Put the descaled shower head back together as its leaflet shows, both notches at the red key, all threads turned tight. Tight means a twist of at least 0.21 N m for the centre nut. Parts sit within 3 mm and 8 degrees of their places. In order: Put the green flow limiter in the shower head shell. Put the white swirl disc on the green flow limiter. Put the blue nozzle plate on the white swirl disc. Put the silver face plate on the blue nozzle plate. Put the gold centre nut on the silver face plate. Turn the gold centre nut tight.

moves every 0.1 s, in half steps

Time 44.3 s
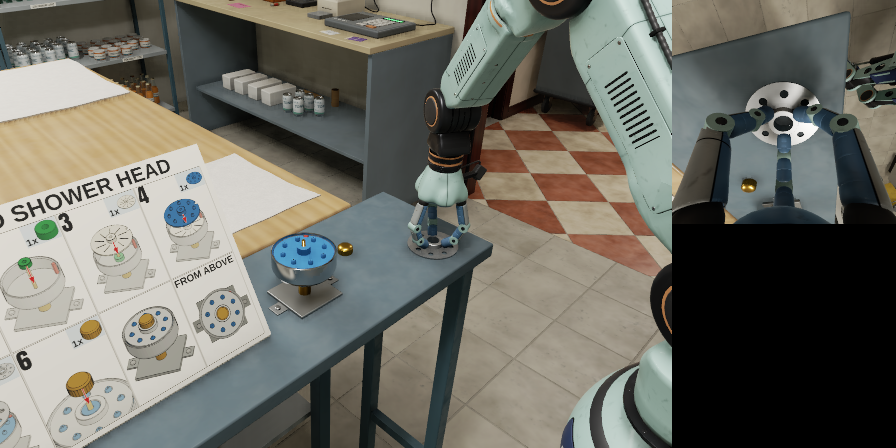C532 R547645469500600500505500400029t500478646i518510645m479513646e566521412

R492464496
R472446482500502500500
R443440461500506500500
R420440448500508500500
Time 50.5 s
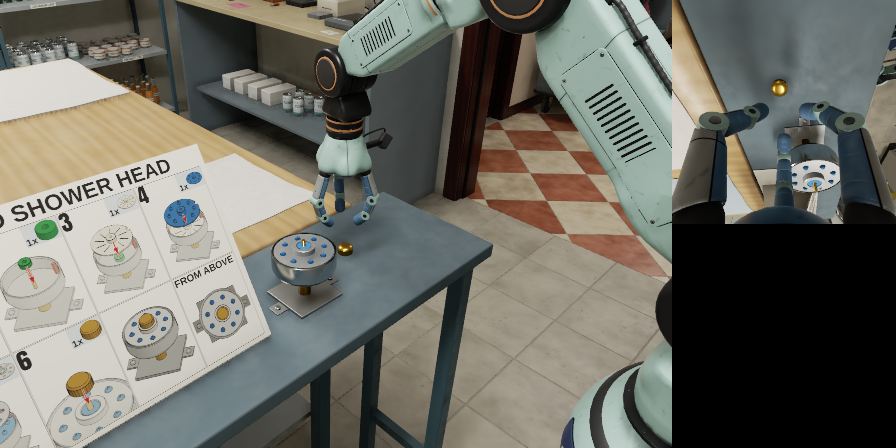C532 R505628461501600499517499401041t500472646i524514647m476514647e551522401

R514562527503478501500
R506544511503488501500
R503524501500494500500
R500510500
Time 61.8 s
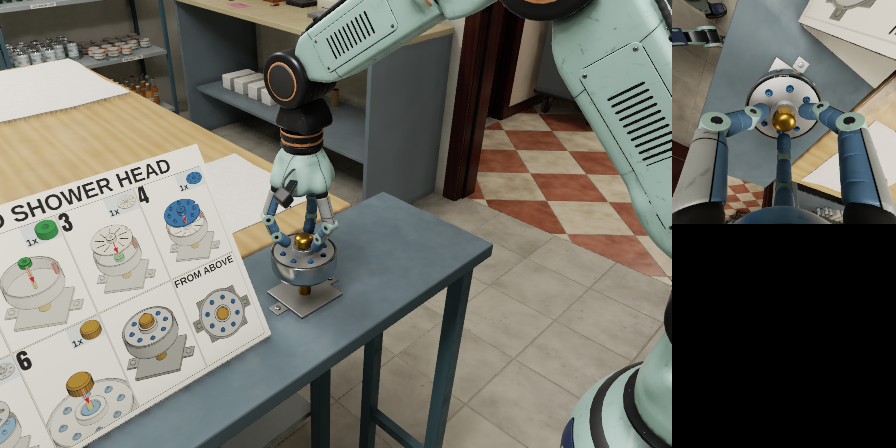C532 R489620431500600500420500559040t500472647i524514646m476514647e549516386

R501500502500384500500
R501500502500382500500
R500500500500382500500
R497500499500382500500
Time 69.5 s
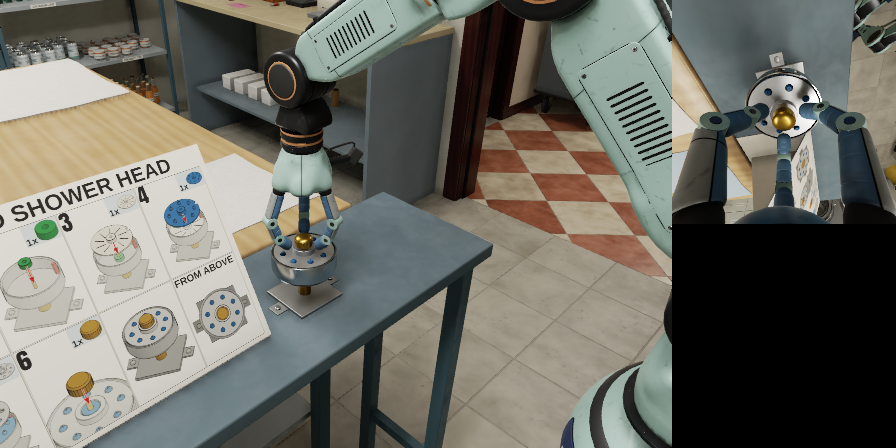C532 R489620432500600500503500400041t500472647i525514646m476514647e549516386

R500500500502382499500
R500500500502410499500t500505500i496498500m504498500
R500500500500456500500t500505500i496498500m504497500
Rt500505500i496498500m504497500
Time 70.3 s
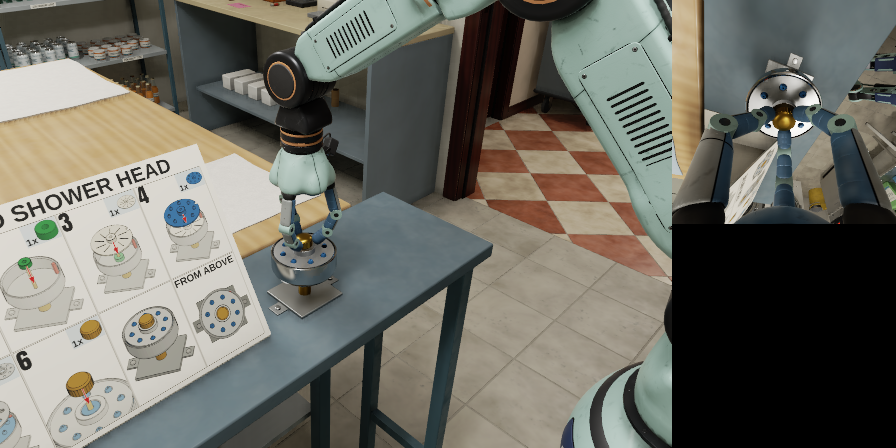C532 R489620432500600500550500413025t500480647i518510647m483511647e549516386

R500502500500598500500t500512495i487493493m513491492
R500500500500608500500t500513495i486492493m514490492
R500498500500610500500t500513494i485492492m515489491
R500498500498610501500t500513494
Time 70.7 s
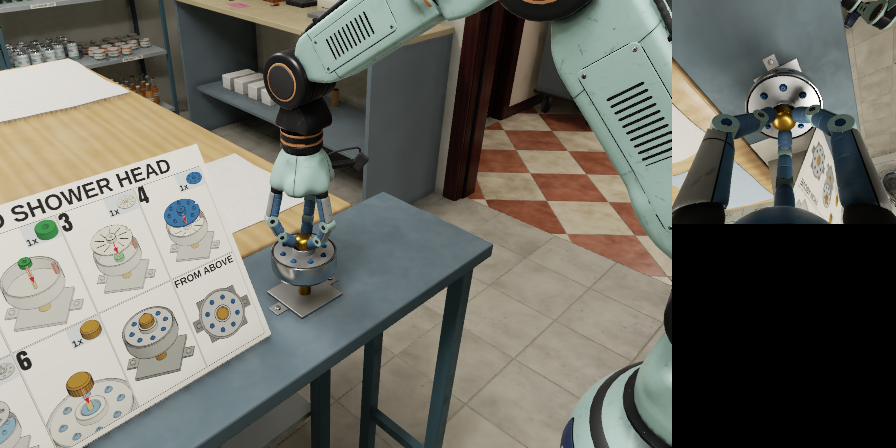C532 R489621432500600500471500404022t500482646i516509646m484510646e549516386

R500498500498610501500m514488491
R500498500500608500500m514488492
R500498500499608498500
R500498500497608499500
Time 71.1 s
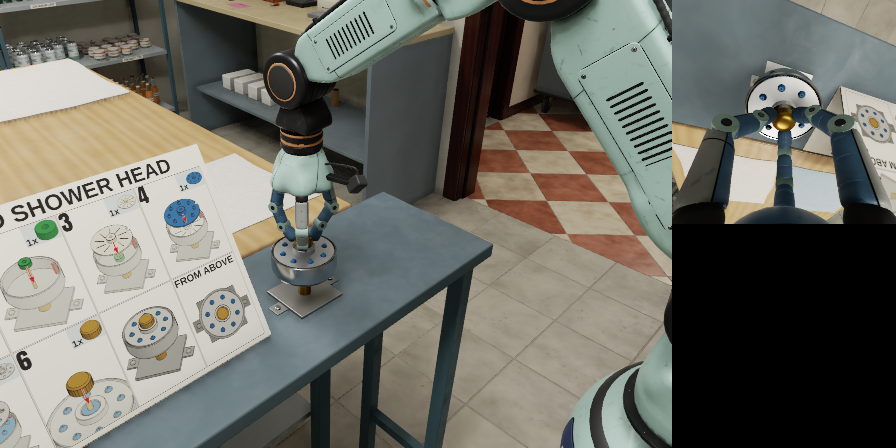C532 R489621432500600500410500457022t500482646i516509646m484510646e549516386

R500498500500610500500
R500498500500608500500
R500498500500608500500
R500500500500610500500
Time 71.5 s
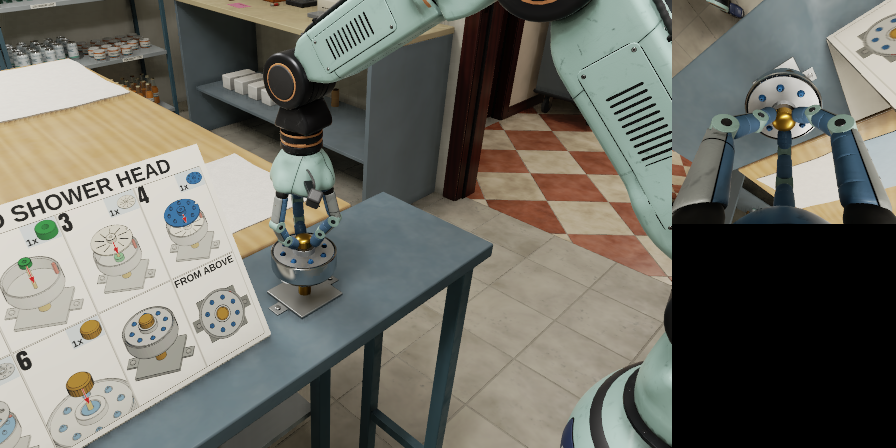C532 R489621432500600500408500538022t500482646i516509646m484510646e549516386

R500498500498610501500m513488491
R500498500498608501500
R500500500500608500500
R500498500500608500500
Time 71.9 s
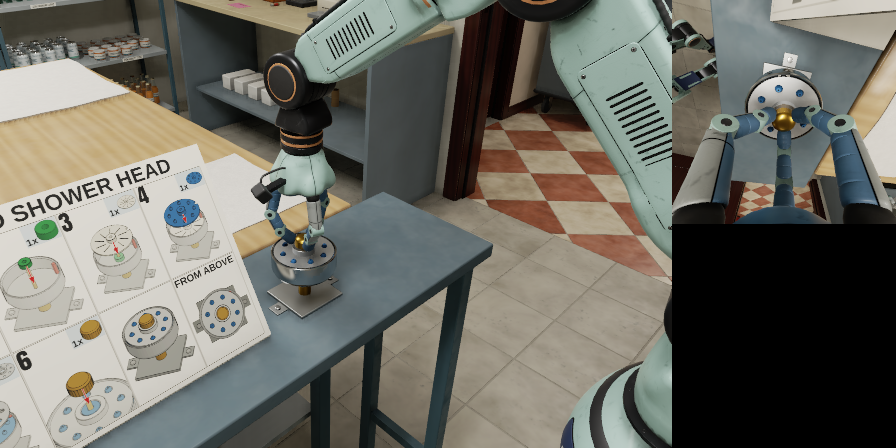C532 R489621432500600500466500594022t500482646i516510646m484510646e549516386

R500498500500606500500
R500498500500608500500
R500498500500610500500
R500498500500610500500
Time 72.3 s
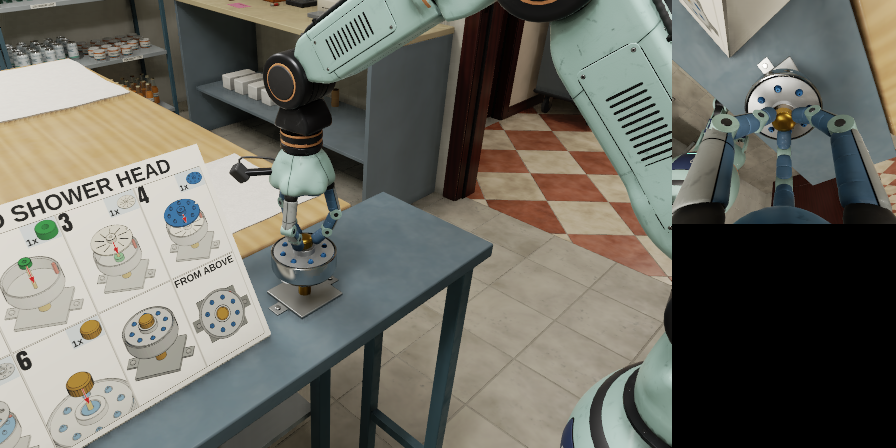C532 R489621432500600500546500589022t500482646i516510646m484510646e549516386

R500498500500610500500i487491493m513487492
R500498500501608502500
R500498500501608502500
R500498500498610501500
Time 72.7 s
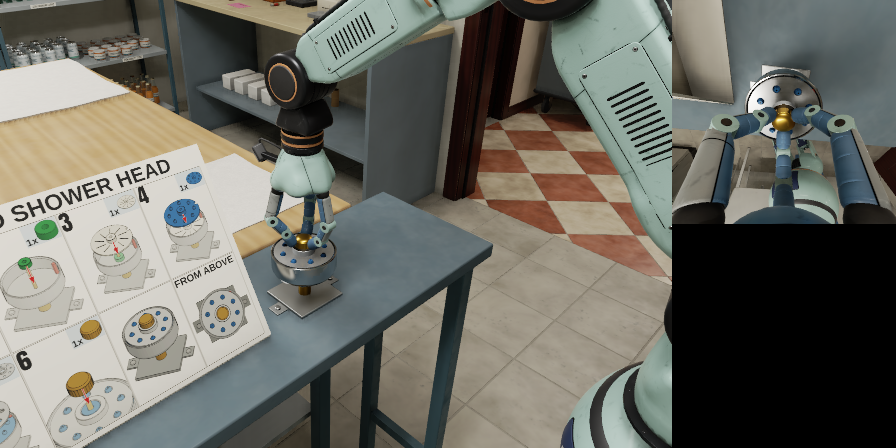C532 R489621432500600500597500525022t500481646i516510646m483509646e549516386

R500500500498608501500t500507497i493496497m507494496
R500498500500608500500t500501500i499500500m501500500
R499498498499586498500t500498500i502501500m498501500
R499500498499540498500t500496500i504502500m497501500
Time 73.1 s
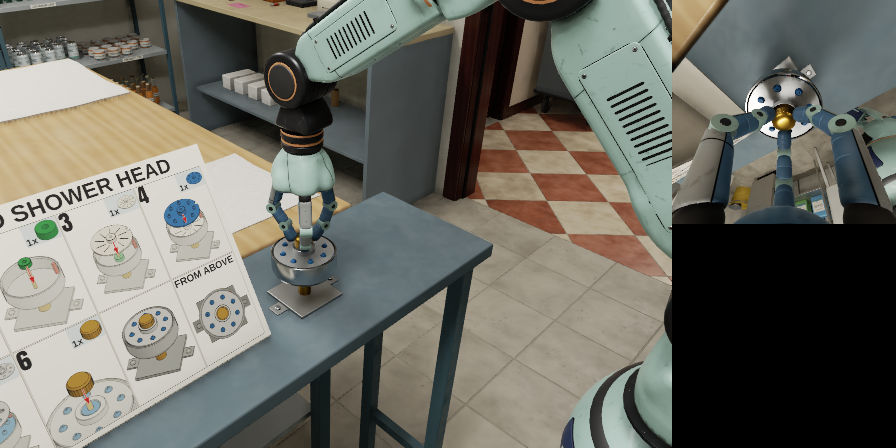C532 R489620432500600500591500459026t500479647i518511646m482511647e549516386

R500500500500510500500t500492500i507504500m493503500
Rt500493500i507504500
Ri504502500m496503500
Rm499501500
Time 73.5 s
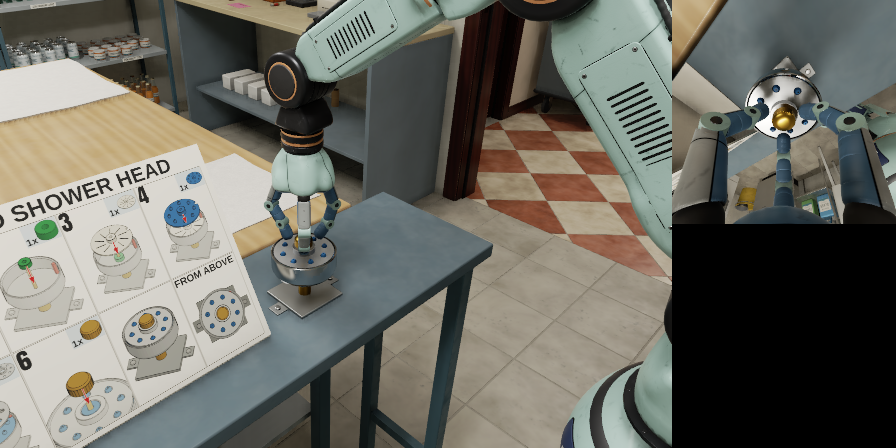C532 R489620432500600500591500457040t500472647i524514646m476513647e549516386

R500500500500472500500
R500500500500426500500
R500500500500394500500
R500500500500382500500
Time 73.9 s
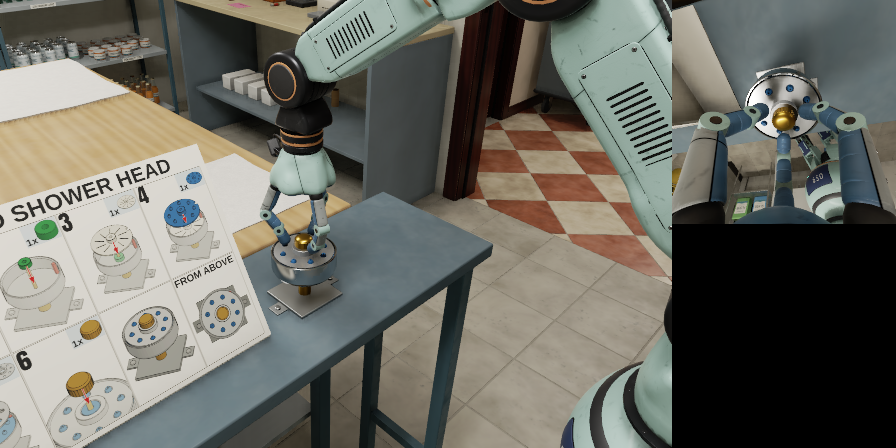C532 R489620432500600500599500516040t500472647i524514646m476514647e549516386

R500500500501382502500
R500500500501384502500
R500500500502384499500
R500500500502382499500
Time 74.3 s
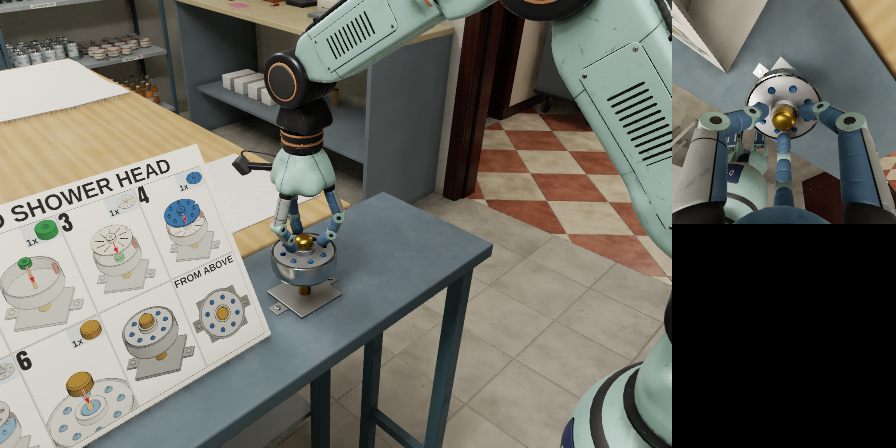C532 R489620432500600500549500587040t500472647i524514646m476514647e549516386

R500500500500384500500
R500500500500384500500
R500500500500382500500
R500500500500382500500
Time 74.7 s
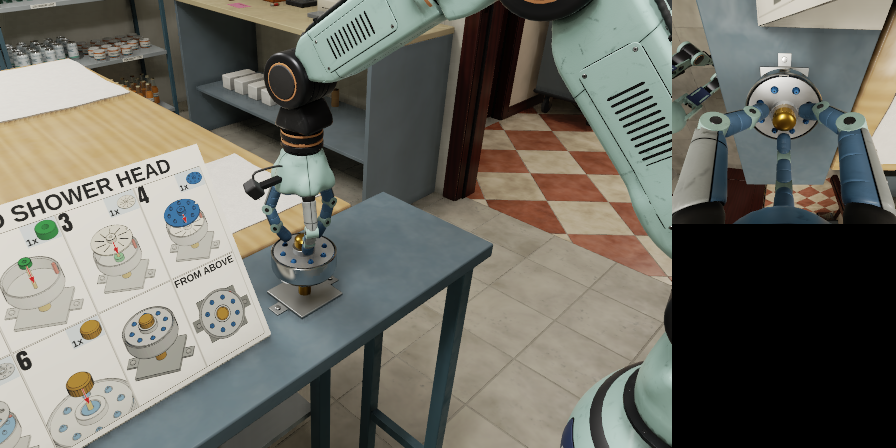C532 R489620432500600500463500593040t500472647i524514646m476514647e549516386

R500500500500384500500
R500500500500384500500
R500500500500384500500
R500500500500382500500
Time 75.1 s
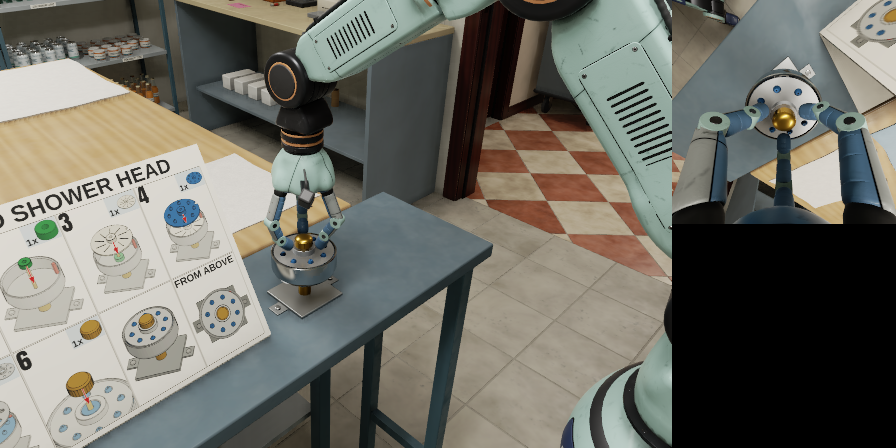C532 R489620431500600500405500530040t500472647i524514646m476514647e549516386

R500500500500382500500
R500500500502382499500
R500500500503382501500
R500500500500384500500
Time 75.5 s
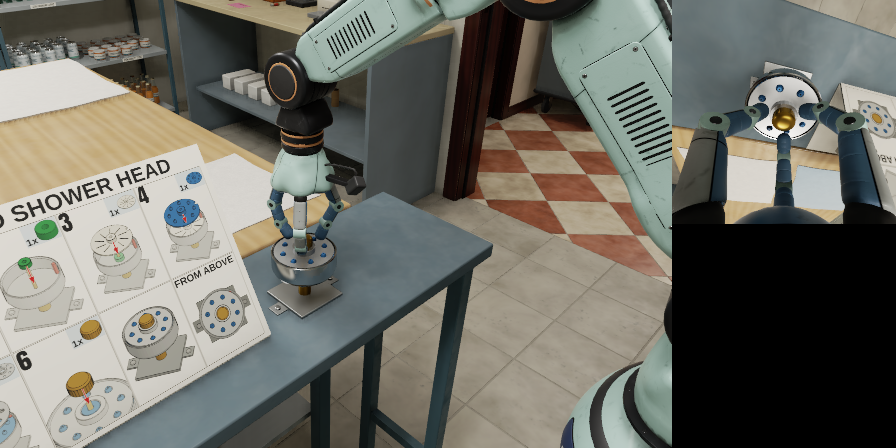C532 R489620432500600500417500444040t500472647i524514646m476514647e549516386

R500500500500384500500
R498500501500382500500
R500500500500382500500
R500500500502384499500
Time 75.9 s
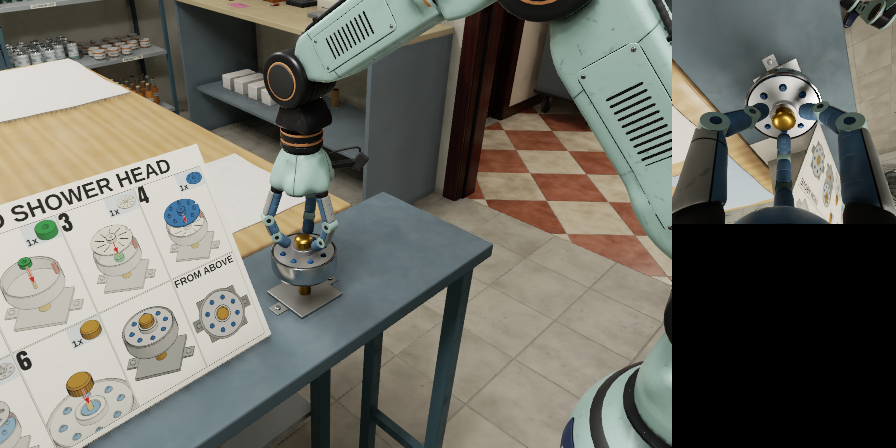C532 R489620432500600500492500400040t500472647i524514646m476514647e549516386

R500500500503382501500t500505500i497498501m505498500
R500500500501384502500
R500500500500412500500t500505500i496498500m505497500
R500500500500458500500t500505500i495497500m504497500
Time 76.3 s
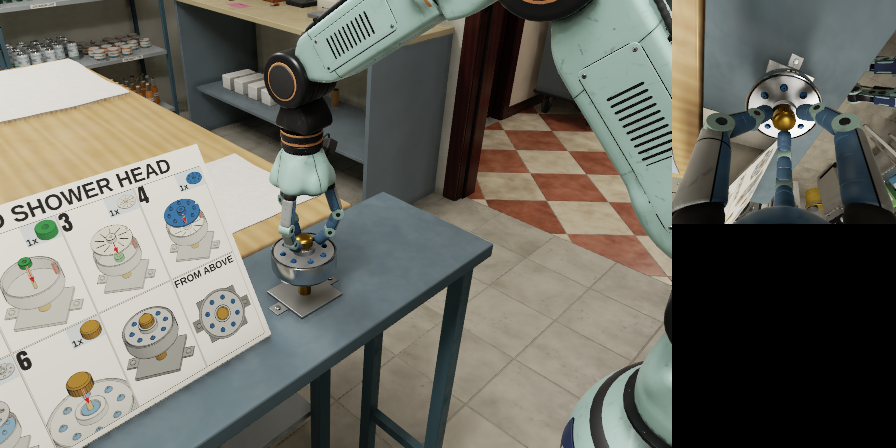C532 R489620432500600500561500421030t500477647i521512647m481511647e549516386

R500500500500488500500t500505500i495497500m504497500
Rt500505500i495497500m505497500
Rt500501499i499499499m501499499
R500500500500526500500t500506497i493496496m507496496
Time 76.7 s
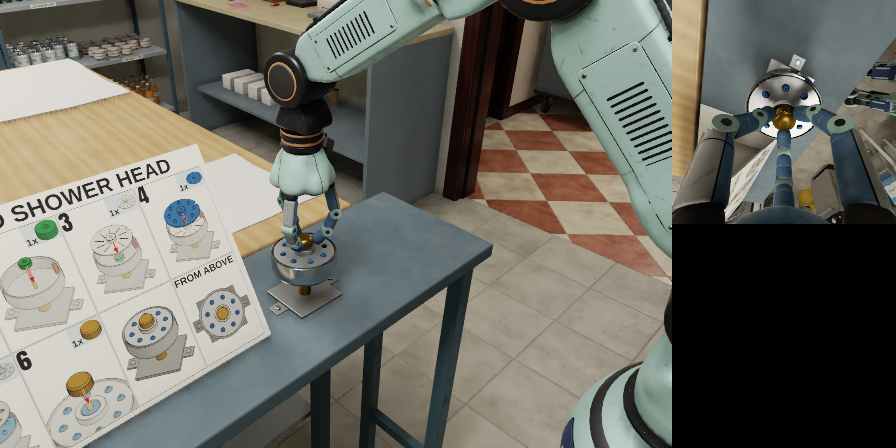C532 R489620432500600500563500422025t500480647i518510647m483510647e549516386

R500500500500570500500t500511495i487492493m513493493
R500500500500600500500t500514494i483491491m517490491
R500498500500606500500t500513494
R500498500500608500500m515489491
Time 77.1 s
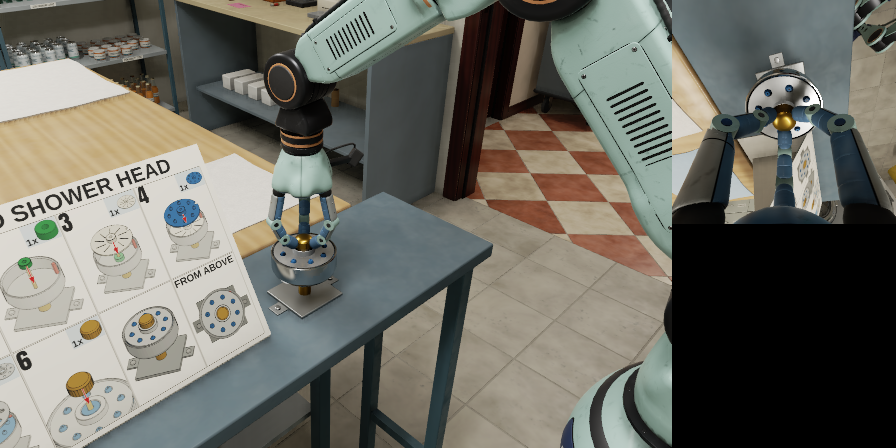C532 R489621432500600500491500400022t500482646i517509646m484510646e549516386

R500498500498608501500i483492491
R500498500498610501500
R500498500500610500500
R500498500499610498500
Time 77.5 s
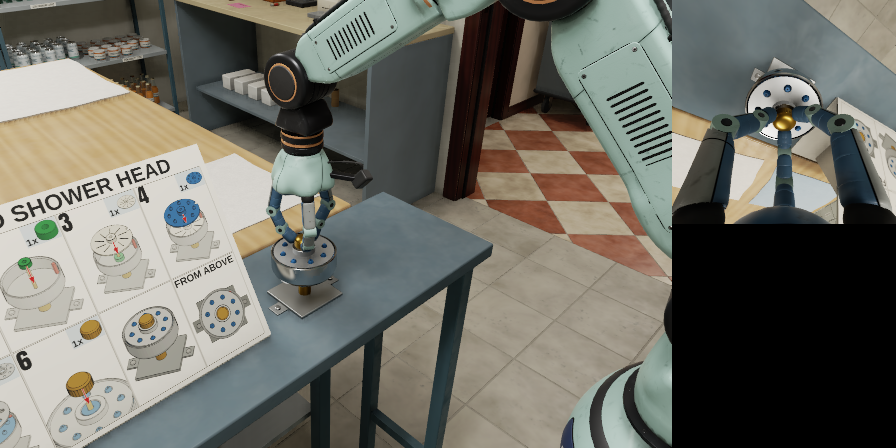C532 R489621432500600500420500440022t500482646i517509646m484510646e549516386

R500498500498610501500
R500498500500608500500
R500498500500608500500
R500498500500608500500
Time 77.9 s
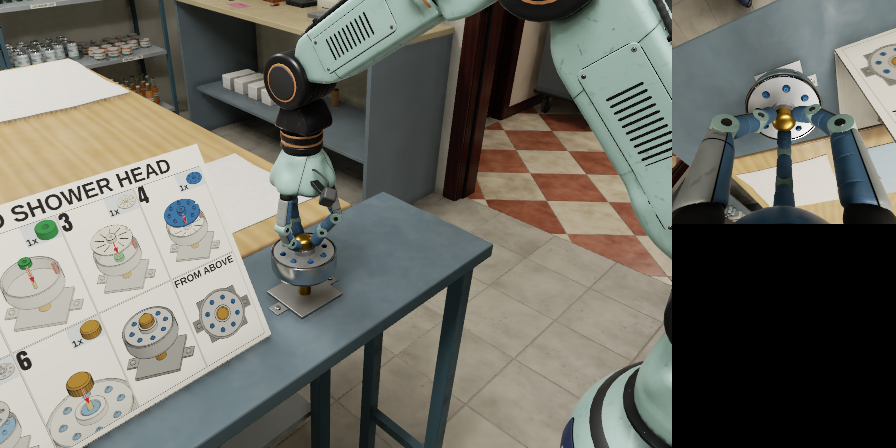C532 R489621432500600500402500518022t500482646i517509646m484510646e549516386

R500498500498610501500
R500498500498610501500
R500498500500608500500i483493491
R500498500500608500500
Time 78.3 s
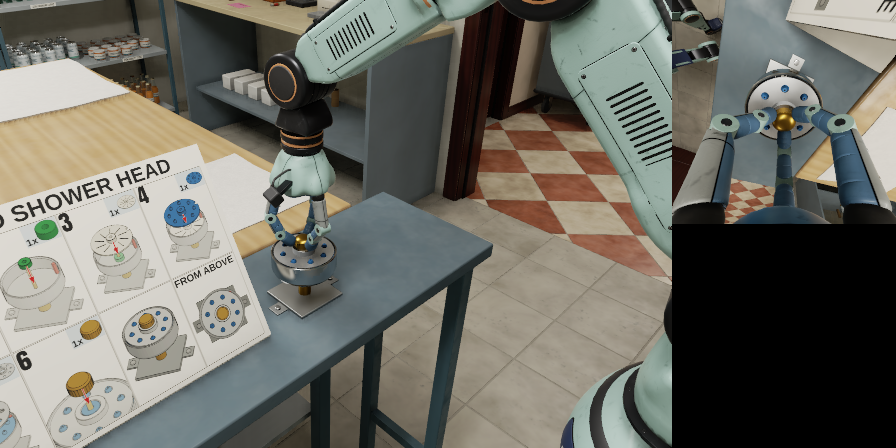C532 R489621432500600500447500585022t500482646i517509646m484510646e549516386

R500498500500608500500
R500498500500608500500
R500498500500610500500
R500498500498608501500
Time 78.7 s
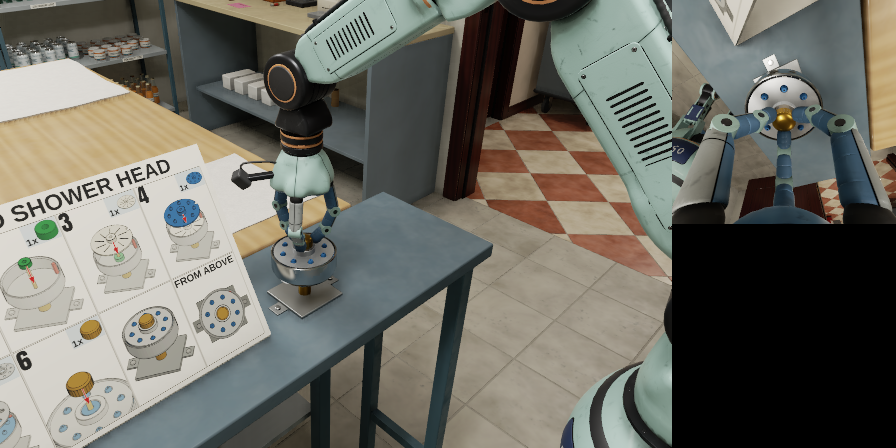C532 R489621432500600500527500596022t500482646i516510646m484510646e549516386

R500498500498610501500
R500498500500608500500
R500498500500608500500
R500498500500608500500
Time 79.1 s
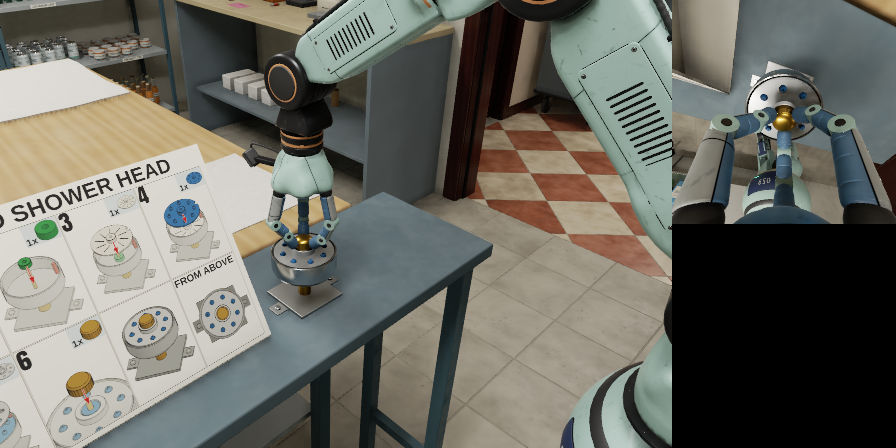C532 R489621432500600500589500545022t500482646i516510646m484510646e549516386

R500498500500610500500i484493492m515489491
R500498500500608500500t500506497i492496496m508494496
R500498500500610500500t500499500i500499500m501500500
R500498500500584500500t500498500i502501500m498501500
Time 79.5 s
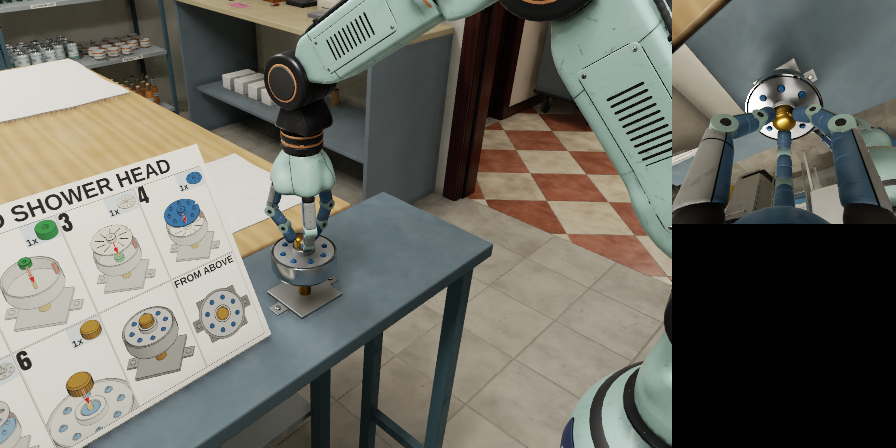C532 R489621432500600501594500467024t500480647i518510646m483511647e549516386

R500498500500538500500t500496500i503502500m497502500
R500500500500510500500t500492500i506505500m493503500
Rm493503500
Ri504502500m496502500
